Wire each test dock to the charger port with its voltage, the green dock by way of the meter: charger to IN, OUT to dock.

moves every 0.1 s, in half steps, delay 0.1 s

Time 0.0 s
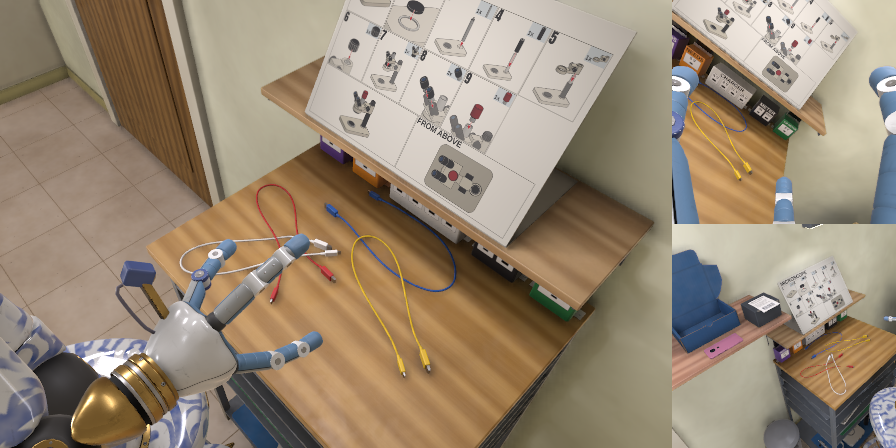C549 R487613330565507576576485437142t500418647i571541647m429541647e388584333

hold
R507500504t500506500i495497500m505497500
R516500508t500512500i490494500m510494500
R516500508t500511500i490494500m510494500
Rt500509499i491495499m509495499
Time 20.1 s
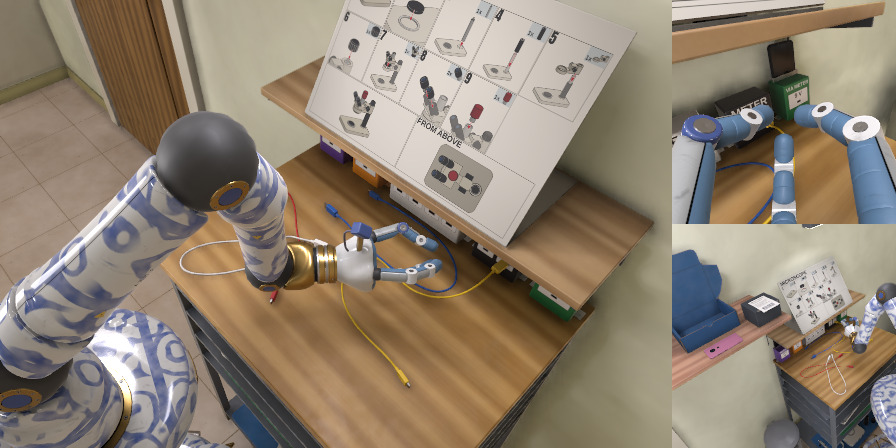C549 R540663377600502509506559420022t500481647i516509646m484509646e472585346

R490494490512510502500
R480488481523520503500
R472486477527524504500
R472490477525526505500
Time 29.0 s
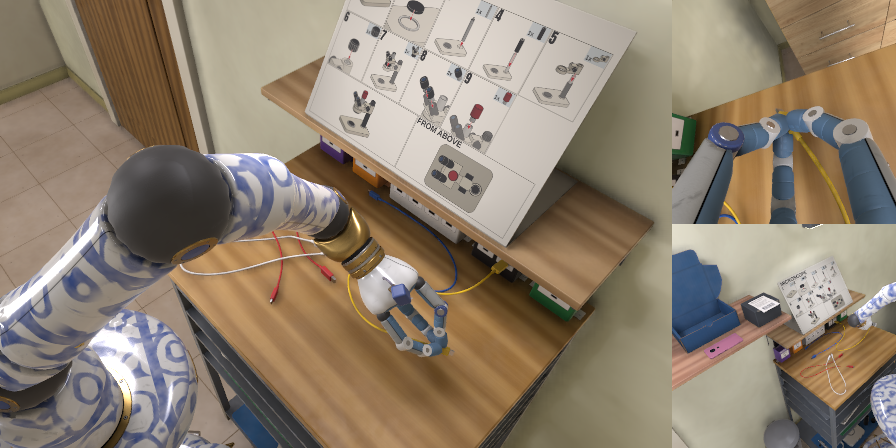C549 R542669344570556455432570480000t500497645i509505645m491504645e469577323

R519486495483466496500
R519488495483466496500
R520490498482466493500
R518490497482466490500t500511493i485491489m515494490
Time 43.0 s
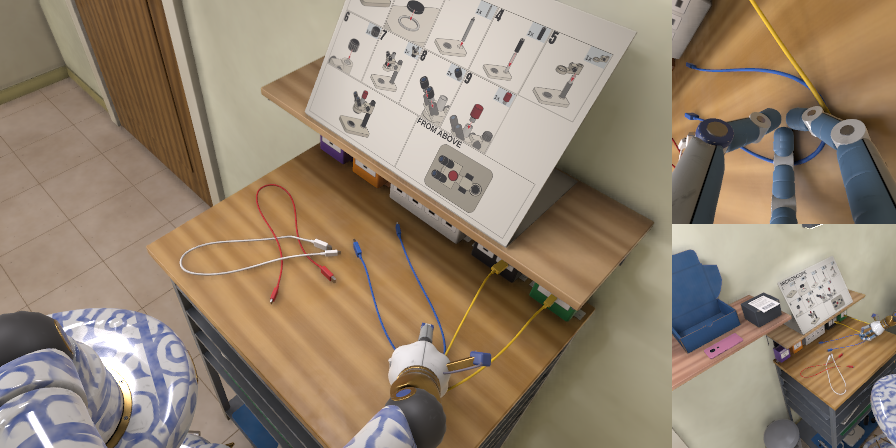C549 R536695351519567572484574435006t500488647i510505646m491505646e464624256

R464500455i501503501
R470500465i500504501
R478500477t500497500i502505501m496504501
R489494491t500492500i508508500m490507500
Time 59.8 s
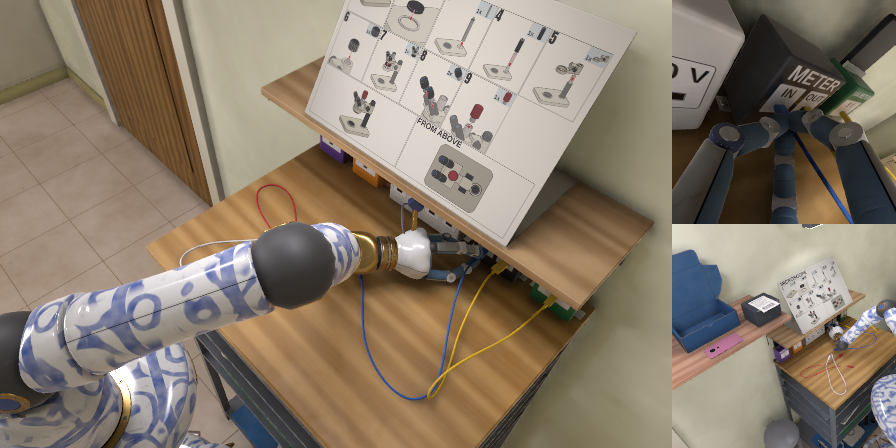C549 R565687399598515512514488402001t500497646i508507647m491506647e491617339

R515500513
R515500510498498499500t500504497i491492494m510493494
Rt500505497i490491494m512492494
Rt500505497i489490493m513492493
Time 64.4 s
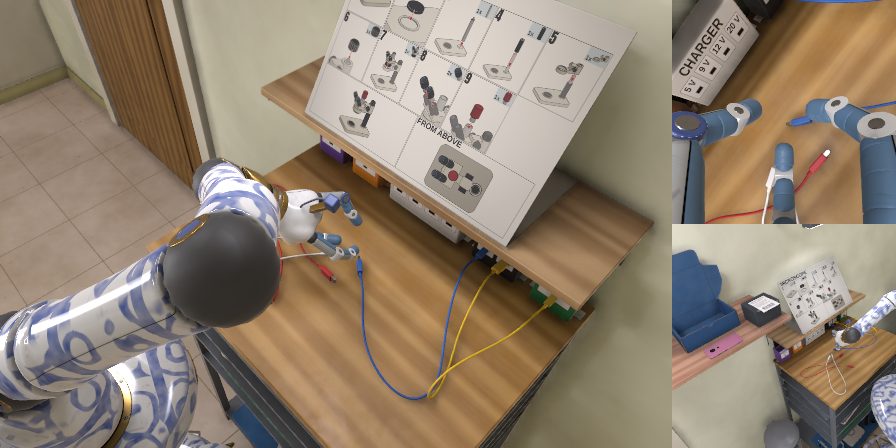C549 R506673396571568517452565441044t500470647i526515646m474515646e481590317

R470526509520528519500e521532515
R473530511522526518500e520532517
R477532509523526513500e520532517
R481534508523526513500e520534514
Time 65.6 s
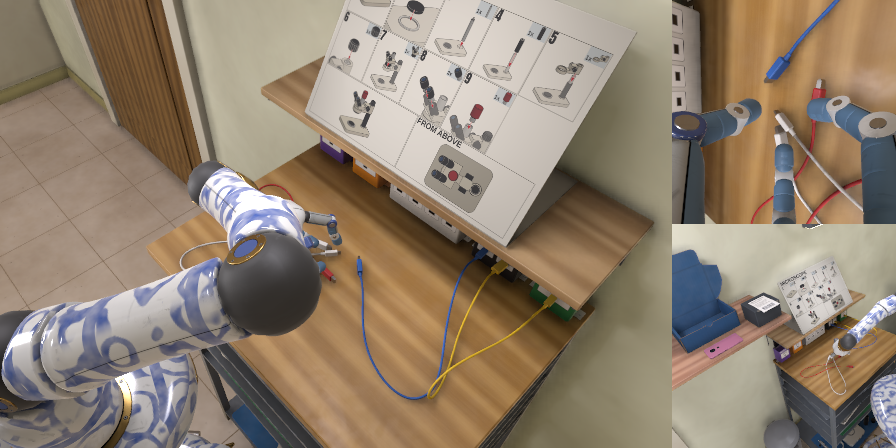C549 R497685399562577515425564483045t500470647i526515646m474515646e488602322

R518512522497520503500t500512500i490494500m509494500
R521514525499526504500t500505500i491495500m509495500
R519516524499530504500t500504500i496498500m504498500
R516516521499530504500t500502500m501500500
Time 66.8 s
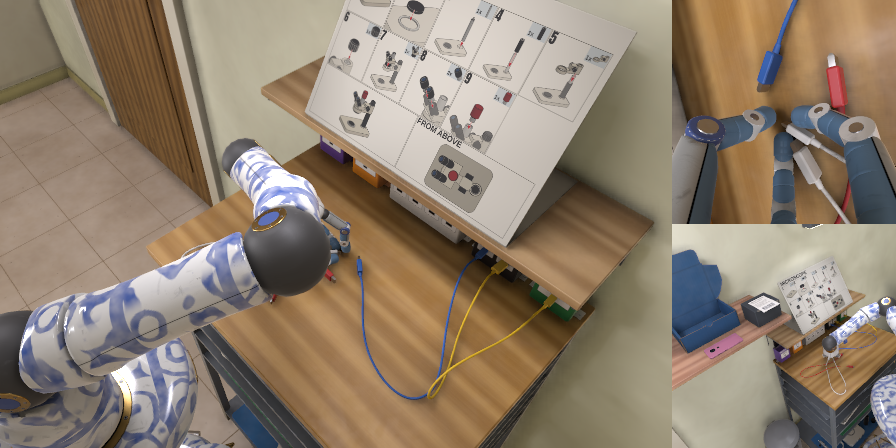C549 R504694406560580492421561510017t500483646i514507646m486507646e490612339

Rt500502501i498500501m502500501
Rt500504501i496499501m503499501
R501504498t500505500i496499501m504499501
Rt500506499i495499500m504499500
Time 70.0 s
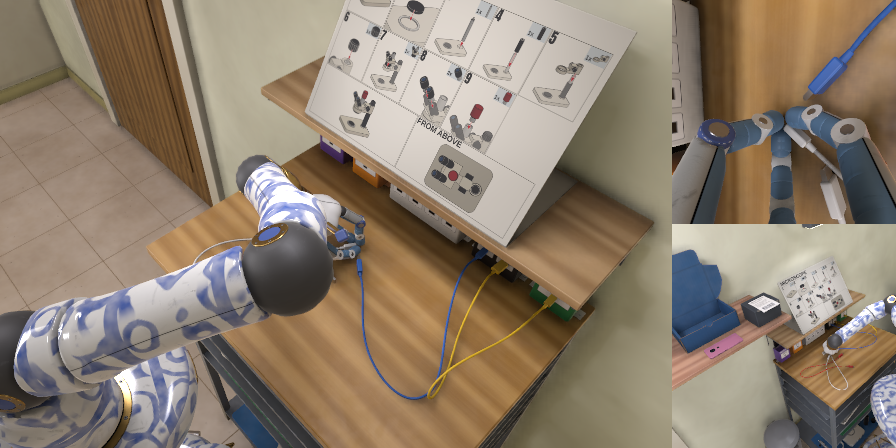C549 R512694410564576511425564487009t500489646i512505647m487504647e491611332

Ri504504500m497504500
Ri503505500m497505500
Rt500498500i503505500
Ri503505501m498505501
hold
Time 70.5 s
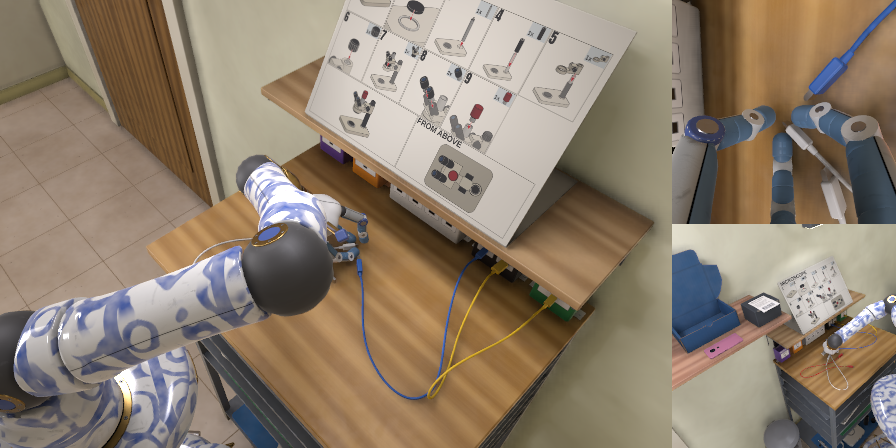C549 R513694410564576511425565487019t500482646i515508645m485508646e491610332

Rm498505501
R501502498i502504502
R501500498501498498500
R500500500501496496500m498505502
R493500496502492491500m499504502
R484500494503488484500i503503502e502502494
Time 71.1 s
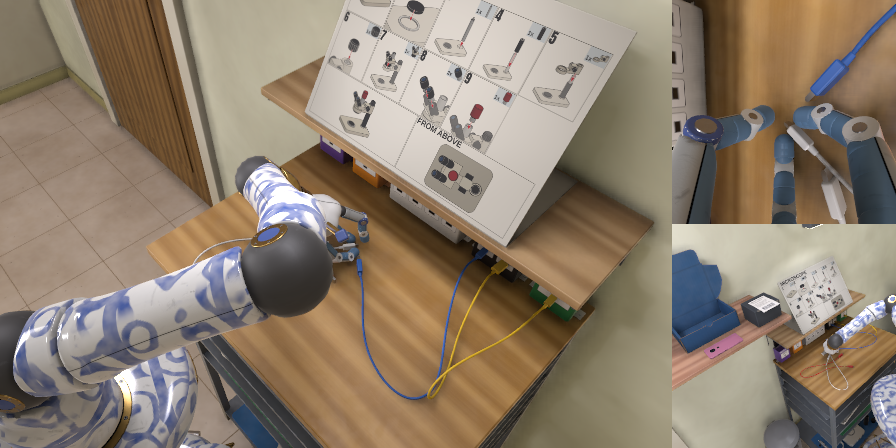C549 R513693410565575513427566486021t500482646i515510646m484510646e490610331

R479502493504486483500
R479502493504486485500
R485502496i501502501m500502501
R494502498500496497500
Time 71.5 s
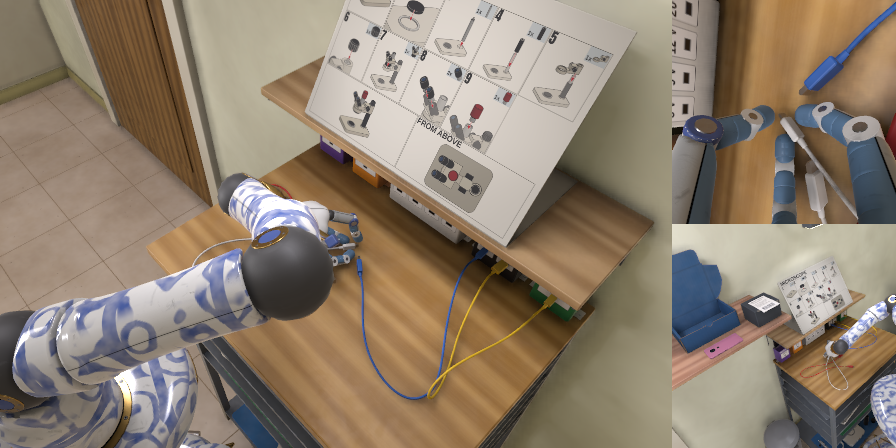C549 R509693409571567521436574481022t500482646i517510647m484510647e491610330

hold
Ri500501501m500502500
R499502502m500501500
R497504503
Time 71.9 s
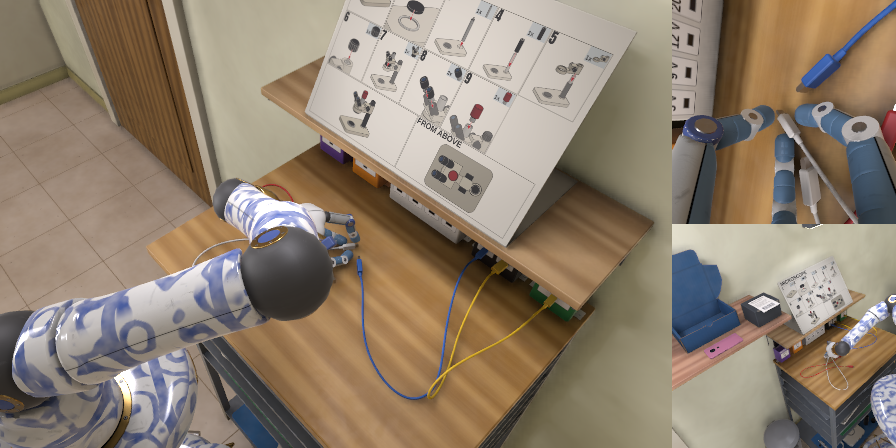C549 R508693409571567521436574480021t500482646i517509647m484510647e491610330

R496508505502502501500i500502500
hold
R497506503i499504500
hold
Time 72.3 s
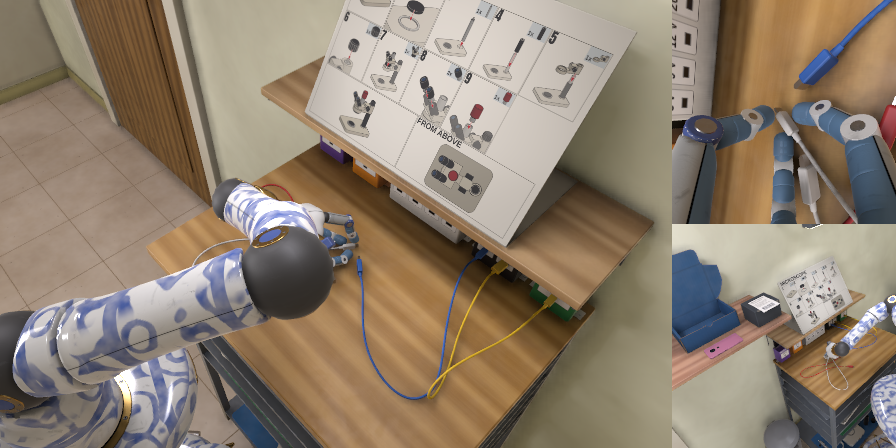C549 R508694409571567521436574481019t500482646i517507647m486507646e491611331

Rt500505500i494500500m503499501
hold
R499504502t500505500i494500500m504499500
Rt500505500i495499500m505499500
Rt500505500i495499500m505499500
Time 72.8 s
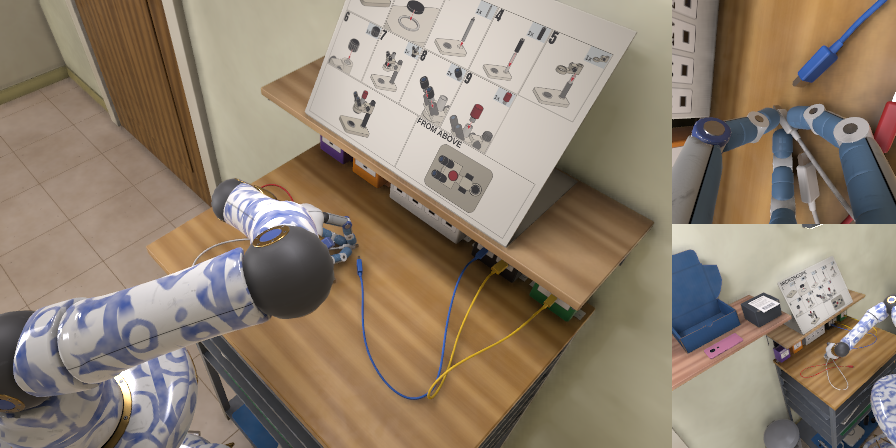C549 R508694409571567521436574481008t500488647i511504646m489505646e491611332

Rt500505500i499502500m500502500
Rt500501500i498501500m502501500
Rt500505497i491497496m509496496
Rt500510494i484493491m516492491
Rt500514491i479490486m520490486
Rt500513492i480491487
Rt500512493m519492487
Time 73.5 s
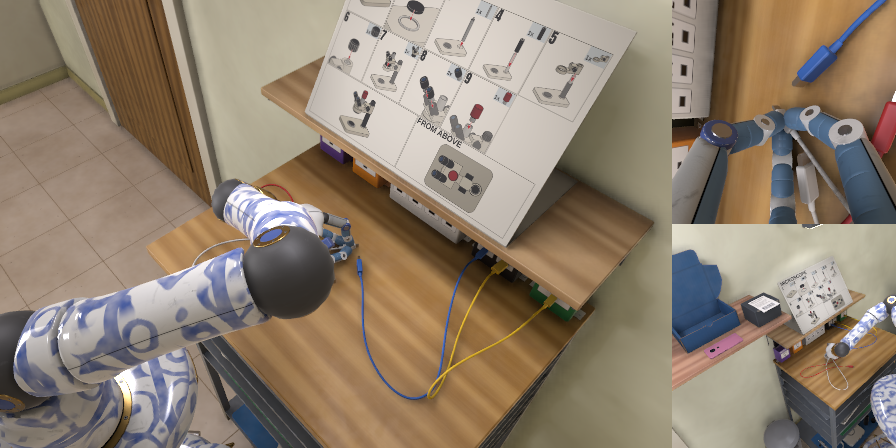C549 R508694409571567521436574481001t500493645i509503646m491503646e491611332

R497502500m519492488
hold
hold
R498504499
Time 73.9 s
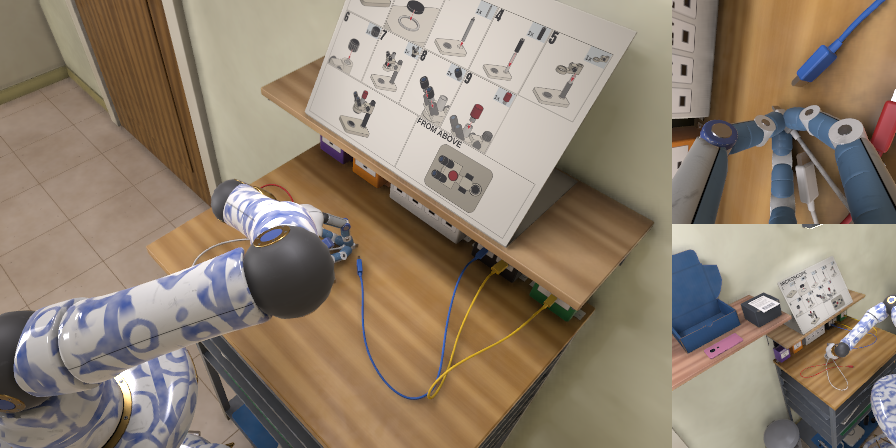C549 R507694409571567521436575481001t500493645i509502646m491503646e491611332

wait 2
R497504500
hold
R498500499499500502500
R498494499
R498484499i479493487m519493488
R497472500
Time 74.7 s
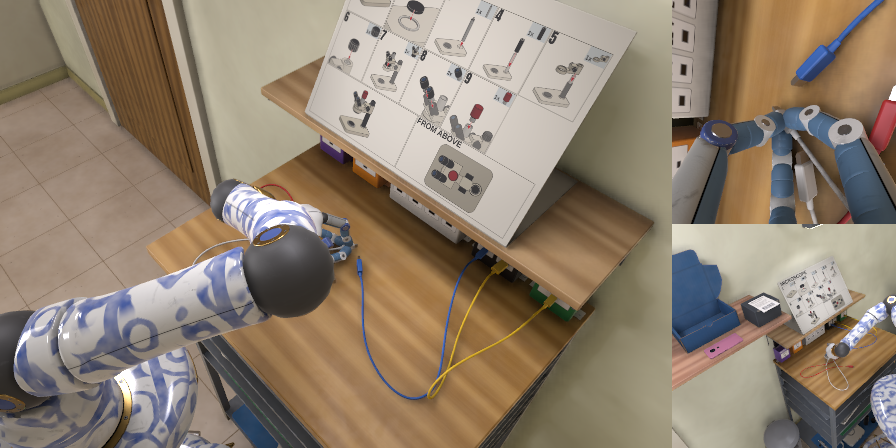C549 R507694409571567521436574481001t500493645i509503646m492503646e490610331

R497472500
hold
Rt500510495m520493488
hold
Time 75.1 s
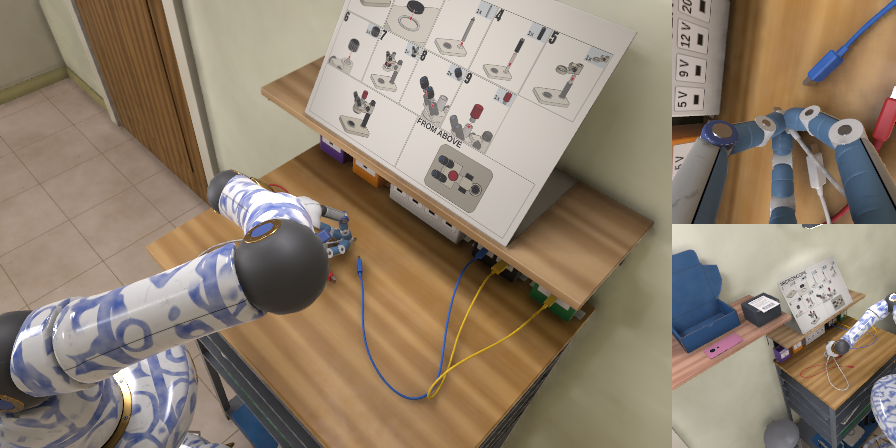C549 R507690409571567521436574481001t500494645i509503646m492503646e490607331

hold
R504478511495494496500
R507454524489488491500
R496440536483482486500
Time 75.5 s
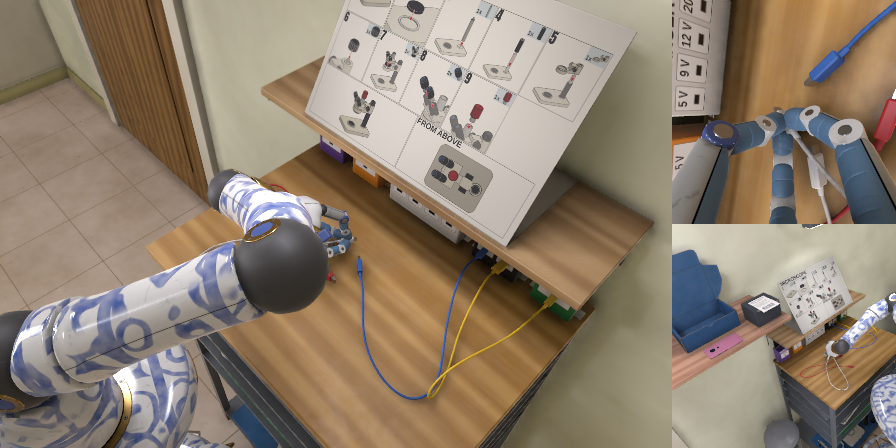C549 R507686411572566521438575478001t500494645i509503646m491503646e488604332

R484440544480478483500
R474446544478476482500e474470541
R468456539478478479500
R465466533478478479500
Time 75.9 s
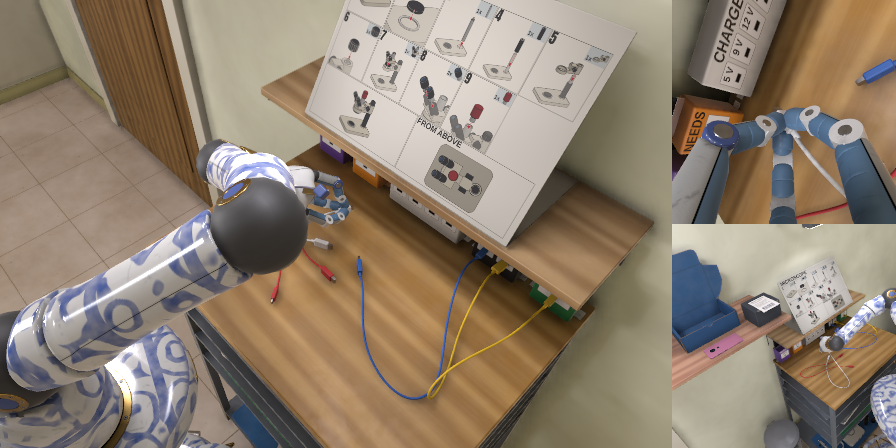C549 R504674420576561524452577458001t500494645i509503646m491503646e482597340

R463472529477480478500t500510494i478493486m520493487
R464478525475480480500
R465482523475480480500
R466488519475482480500
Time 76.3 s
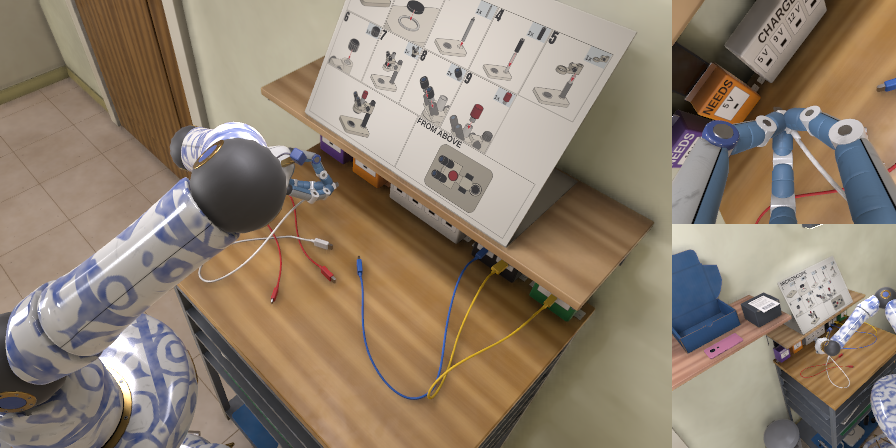C549 R496669426581553526472574438001t500494645i509503646m491504646e476592349

R466490519477484478500
R470492517475484480500e480502540
R472494516474484478500
R473498514474484478500
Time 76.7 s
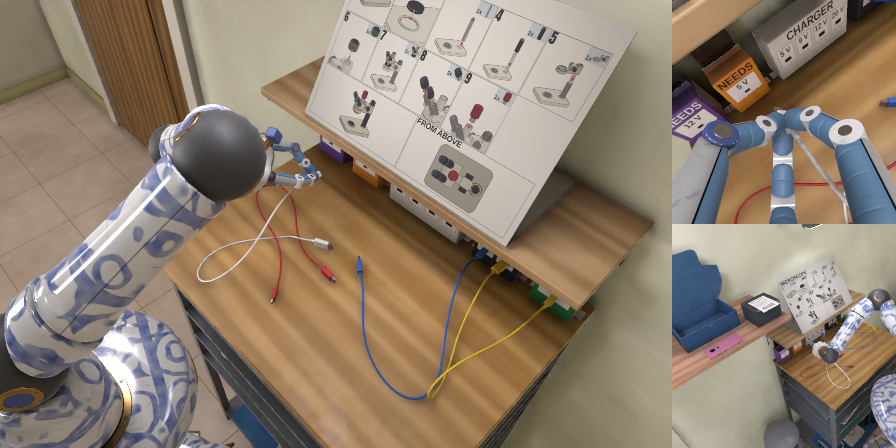C549 R490666430585545527491564424001t500494645i509503646m491504646e472592357

R472500516474484478500t500509495m521494487
R474500515474486478500
R477502515474486478500
R479504516474486478500i478494486
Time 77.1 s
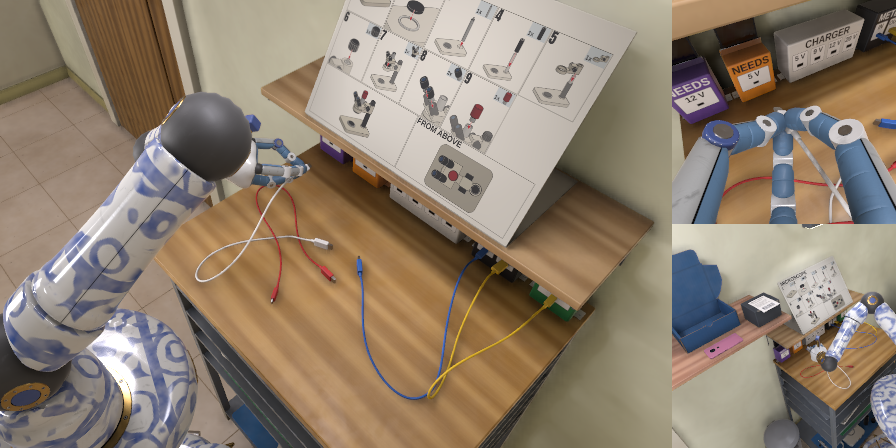C549 R484666433589535529509548413001t500494645i509503646m492504646e466592366

R480506518474486478500
R482508519474488478500
R482510519472488477500
R485512521472490477500
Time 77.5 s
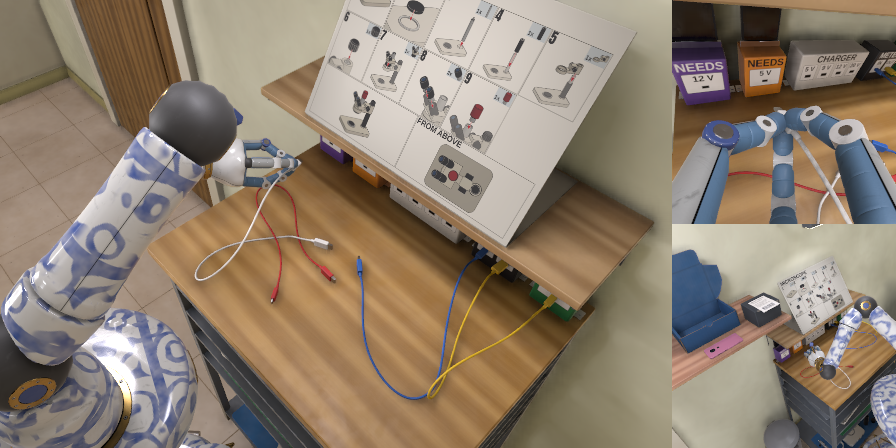C549 R480667437591527531524527407001t500494645i509504646m492504646e461594374

R488514527472492477500e479526537
R493520533472494477500e480532540
R501526543471496479500e477540543
R512534561474502481500t500508495m521494487e476556551
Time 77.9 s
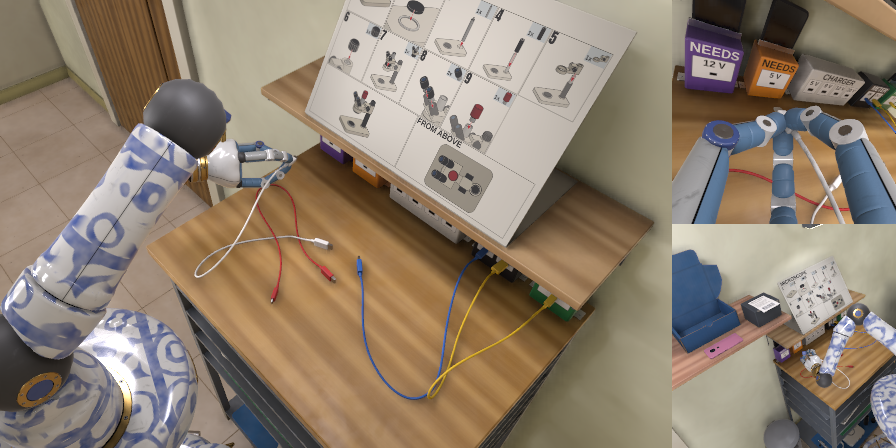C549 R478670443593517532532502405001t500494645i509504646m492504646e456601382

R523544576477508487500
R533546582485514493500
R540544580493518499500
R541538570499518504500
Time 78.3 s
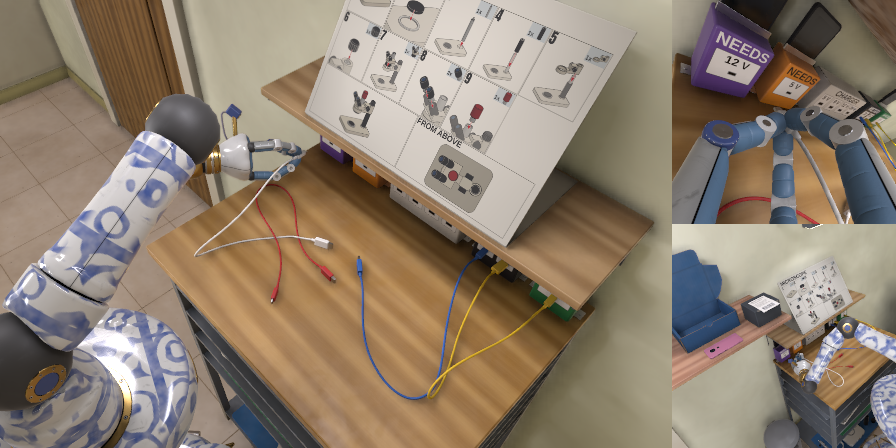C549 R484678459597513522523486404001t500494645i509504646m492504646e450618394

R535532558502514507500t500508496
R524522540503510505500i477494486
R512514526502506504500
R505508512
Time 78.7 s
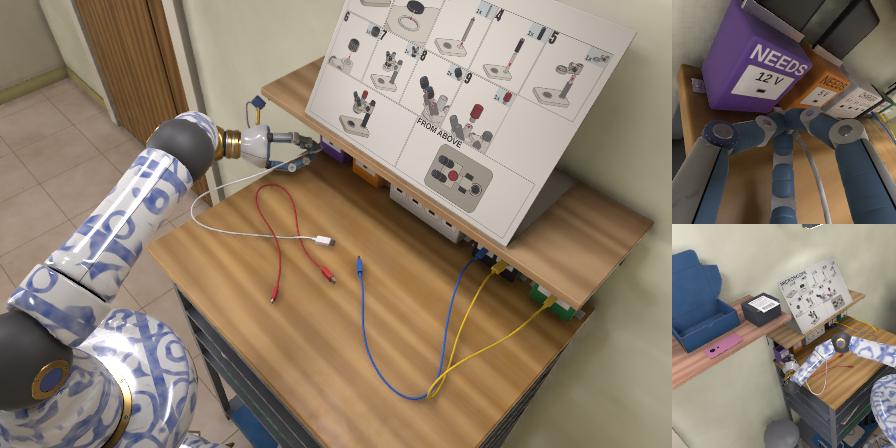C549 R490684470598516511513487402001t500494645i509504646m492504646e445629398

R503502503502500501500
R503500500
hold
Rt500507496
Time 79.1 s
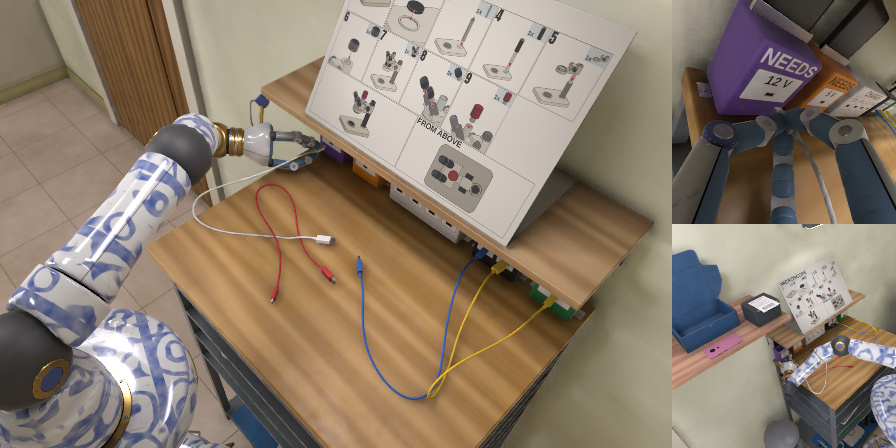C549 R491685471598517511513488402001t500494645i509504646m492504646e445630398

Rm522494487
hold
hold
Ri477494485
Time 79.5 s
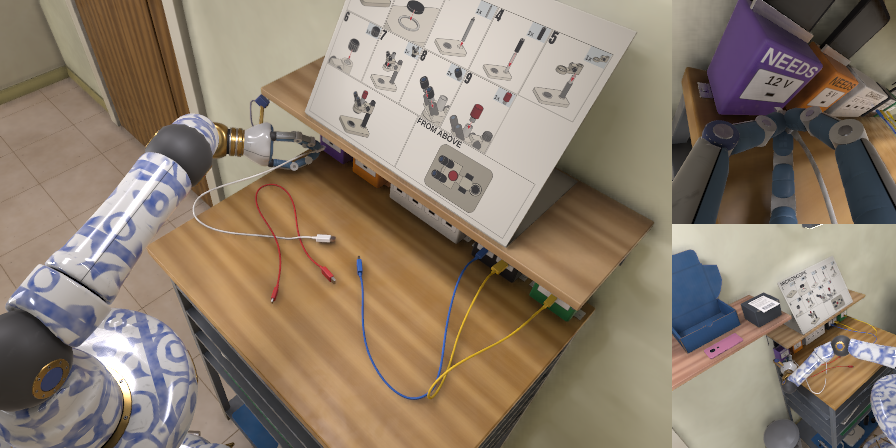C549 R491685471598517511513488402001t500494645i509504646m492504646e445630398

hold
hold
Rm522494486
hold
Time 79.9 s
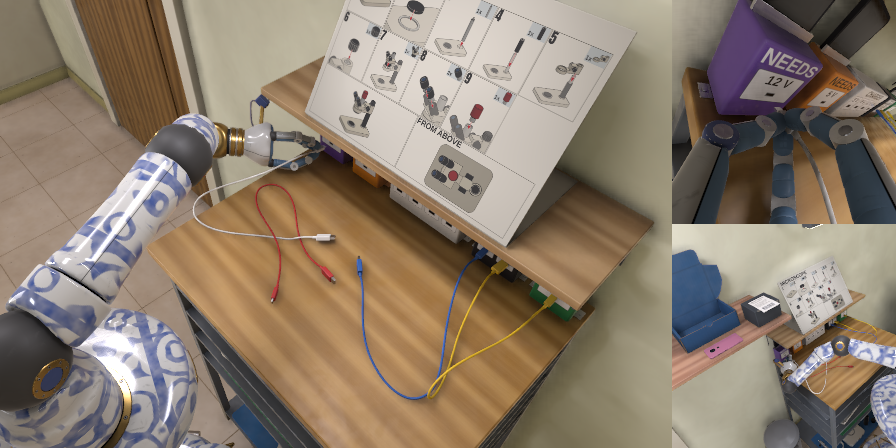C549 R491685471598517511513488402001t500494645i509504646m492504646e445630398

hold
hold
hold
hold
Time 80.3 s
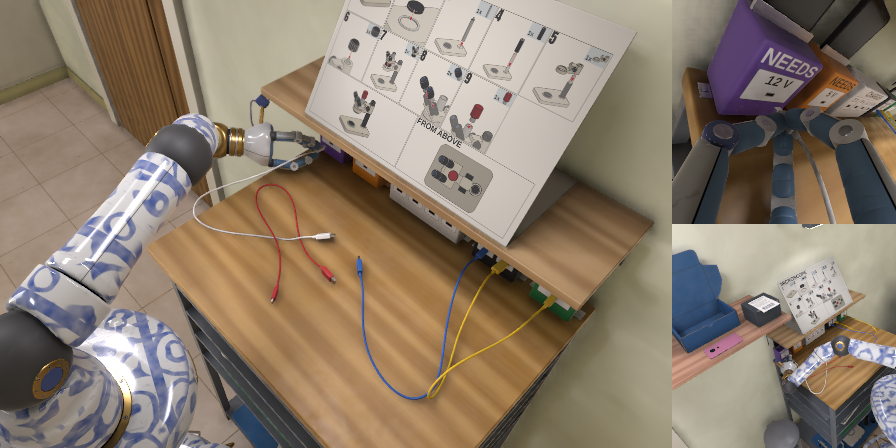C549 R491685471598517511513488402001t500494645i509504646m492504646e445630398

hold
Rt500506496
hold
hold
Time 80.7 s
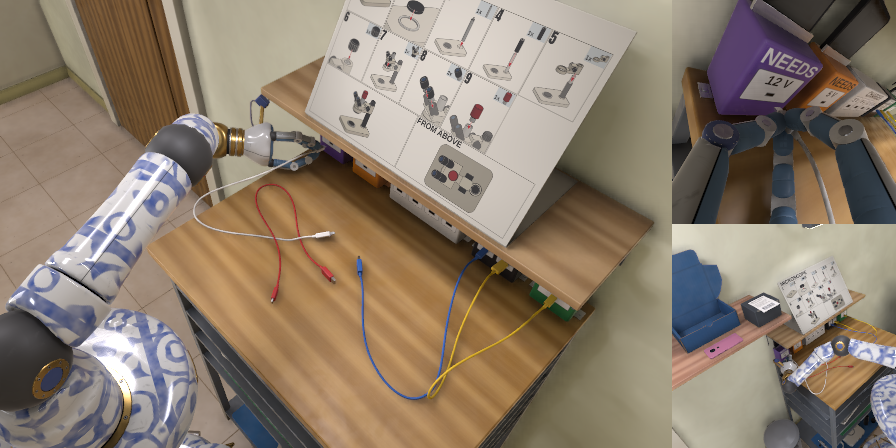C549 R491685471598517511513488402001t500494645i509504646m492504646e445630398

Rt500506497
hold
hold
hold
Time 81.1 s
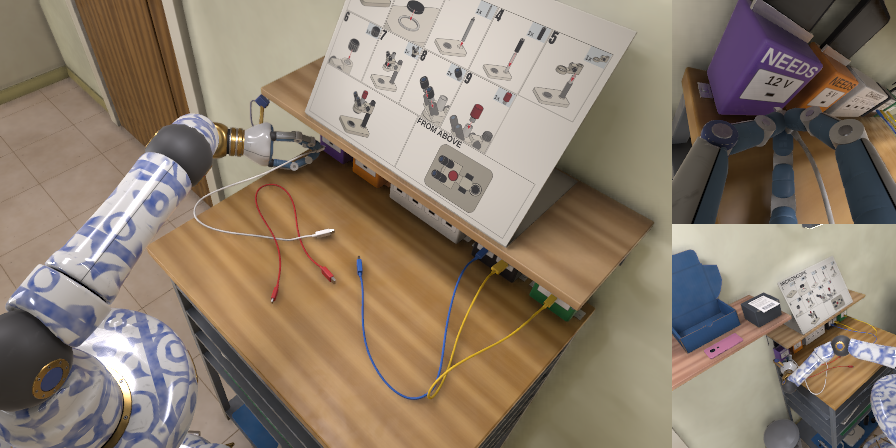C549 R491685471598517511513488402001t500493645i509504646m492504646e445630398

hold
hold
hold
hold
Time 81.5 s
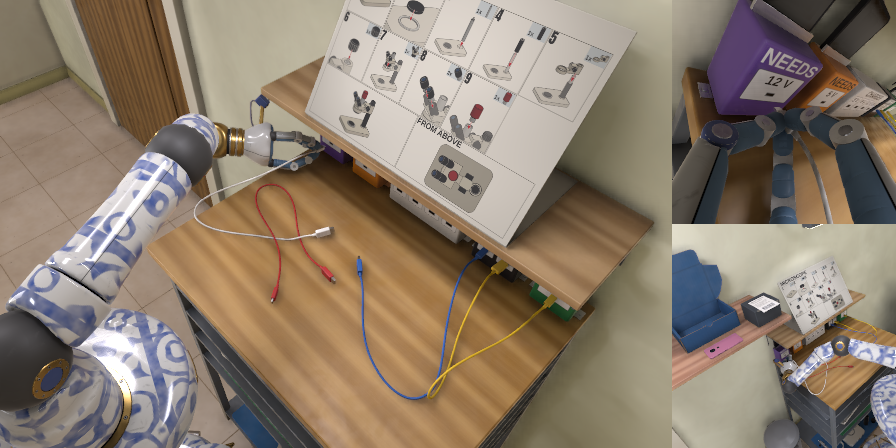C549 R491685471598517511513488402001t500493645i509504646m492504646e445630398

R504498508500502500500
R509496518499504502500i476494485
R510496516
R510498510m523495486
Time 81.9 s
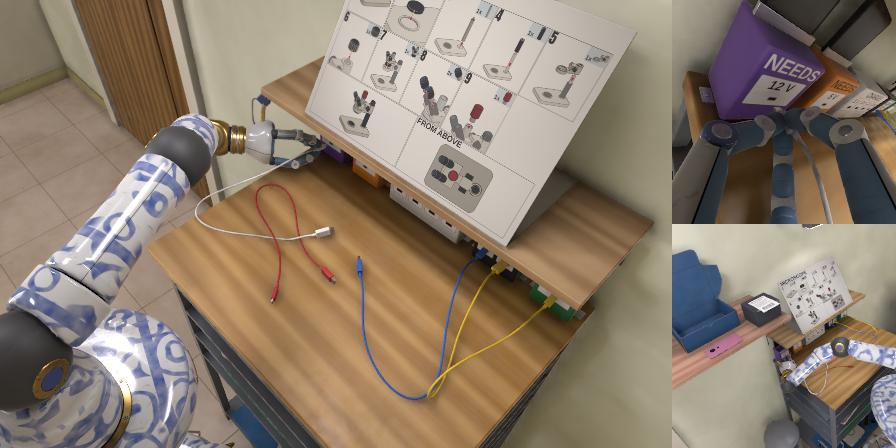C549 R492684474598517509511487401001t500493645i509504646m492504646e443632399

R506500505
R504502501
R504502498
R506502499
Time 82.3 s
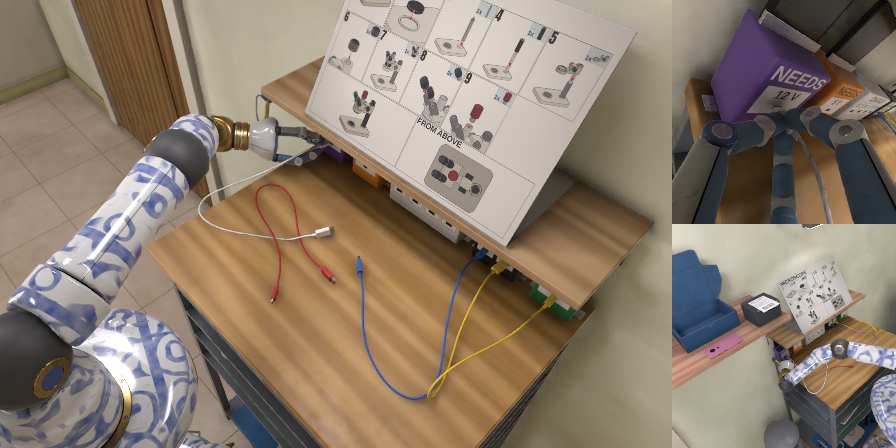C549 R493685474598517509511487401001t500493645i509504646m492504646e443633399

R504502501502498501500
R503500503
R505500504500496500500t500505498
R506500505500496500500
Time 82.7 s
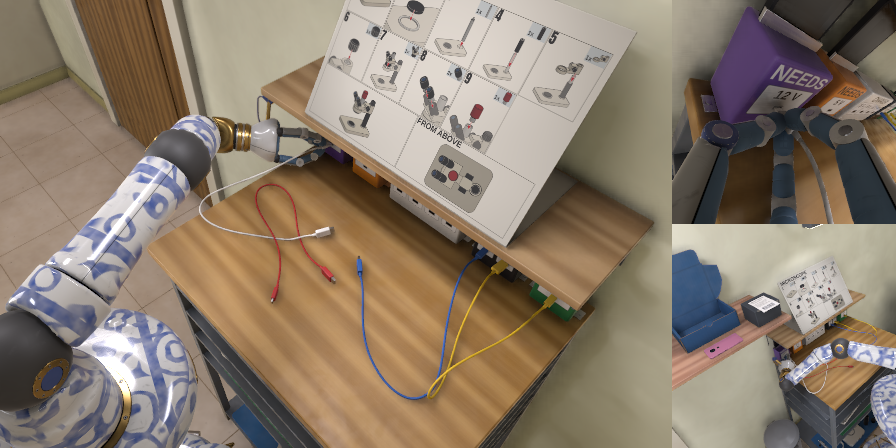C549 R494685475598518510512488402001t500494645i509504646m492504646e444633399

R506500505
R505500504500498500500
hold
hold
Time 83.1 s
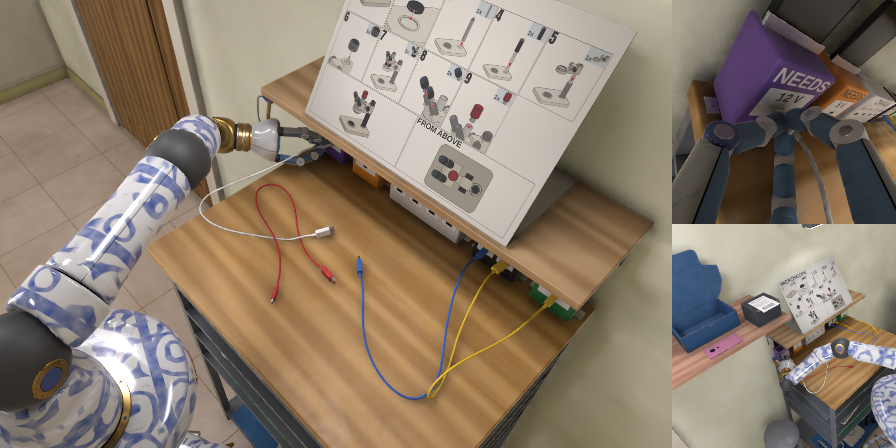C549 R494685475598518512514488402001t500494645i509504646m492505646e444632399

R506502502t500507496i471491479m527490481
R509502502500498500500t500513492i465487471m532486473
R510502503500496500500t500514491i465487470m533486472
R512502505500496500500i466488472
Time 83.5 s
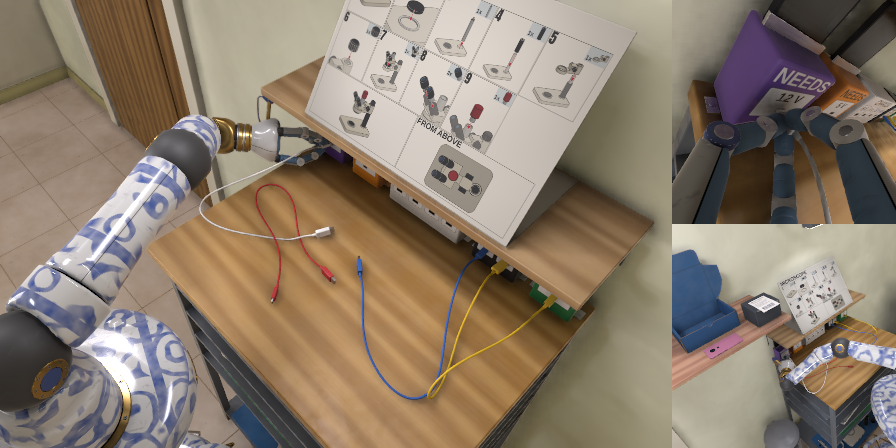C549 R494685475598517513515488402000t500496644i509504646m492505646e445632399

R513502506500496500500m532487473
R515504507502496501500t500512493m532487474
R516504508503494503500t500511493
R516504508503494503500
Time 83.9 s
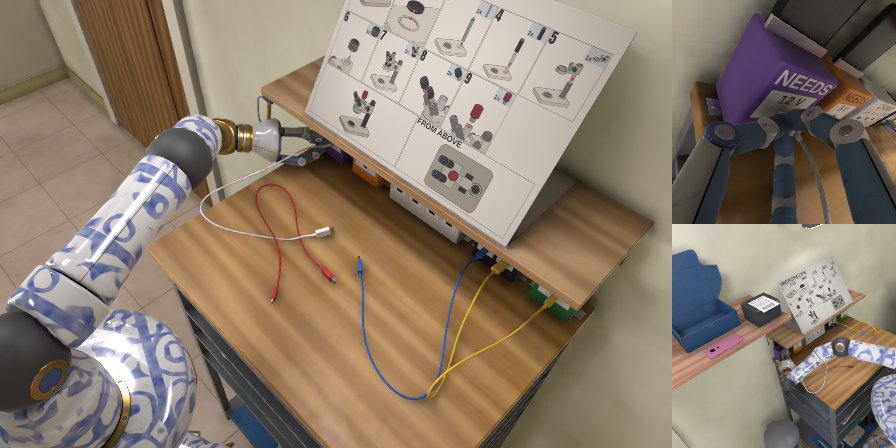C549 R495685476597518515517488402000t500497644i509504646m492505645e446631398

R518504510503496503500t500517487i470484476m528483477
R520506511503496503500
hold
hold
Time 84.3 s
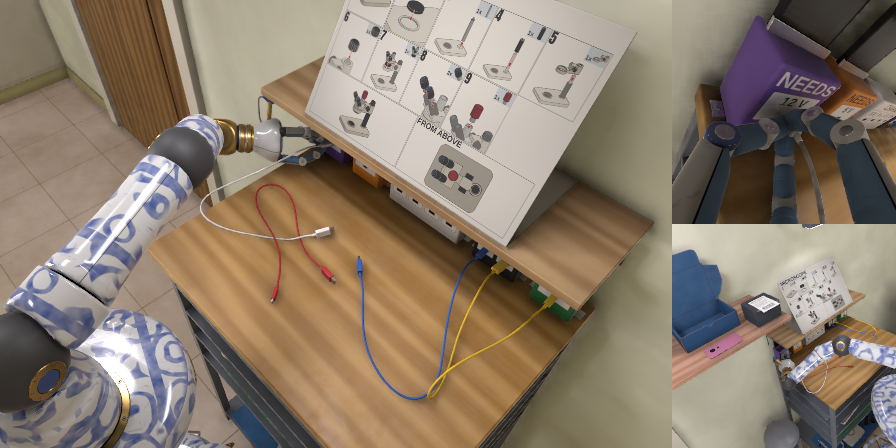C549 R495685476597519518520491402000t500498643i509504646m492505645e446630398

hold
R517506504500498500500
R516506503498498499500
R517508501
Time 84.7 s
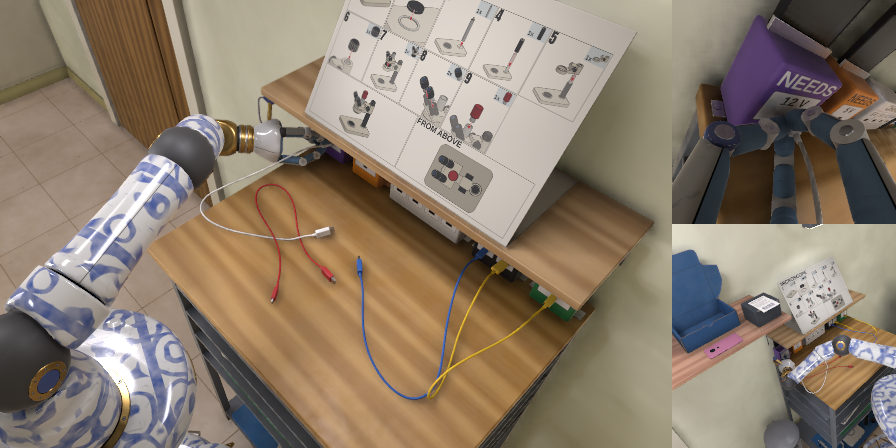C549 R495685476597518518520490403000t500497643i509504646m492504645e447630398

R519508502
R522508505
R522508508500498503500
R524508509
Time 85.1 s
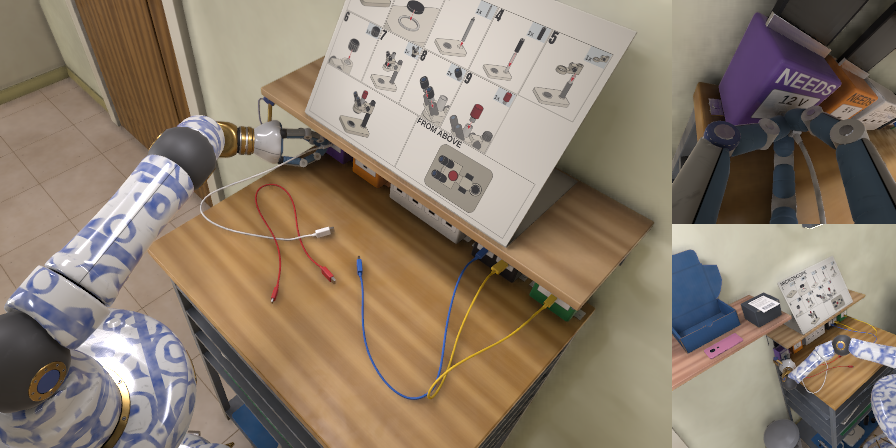C549 R495686476597518518520490403000t500498643i509504645m492504645e447630397

hold
hold
hold
hold
R519506508
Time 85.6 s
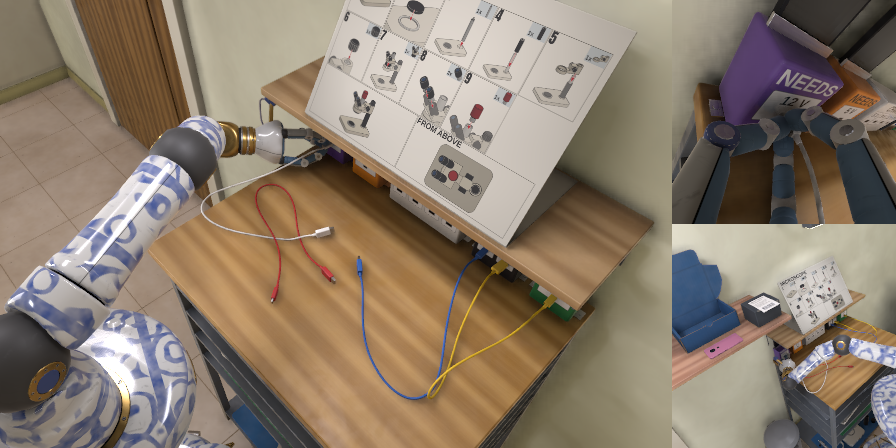C549 R496686476597518519521490403000t500498642i509504645m492504645e447630397

hold
R519508508
hold
R521510507
hold
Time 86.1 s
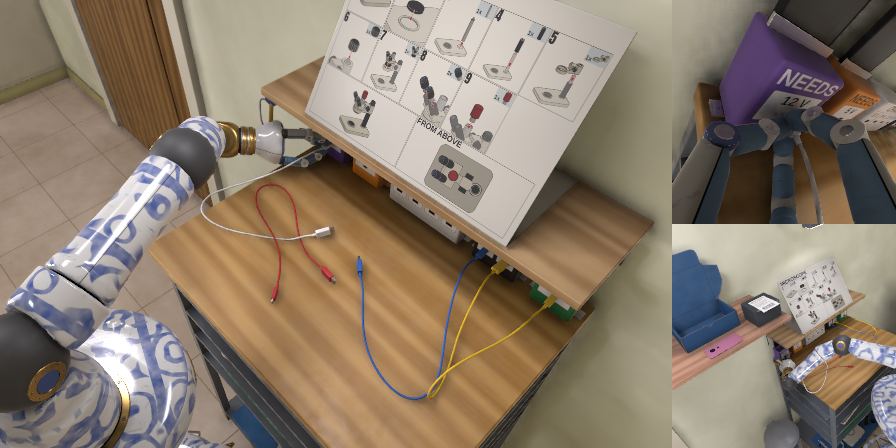C549 R496686476597518519521490403000t500498642i509504645m491504645e447631397

hold
hold
hold
R507502504
R497498500t500512492i477487483m523488483
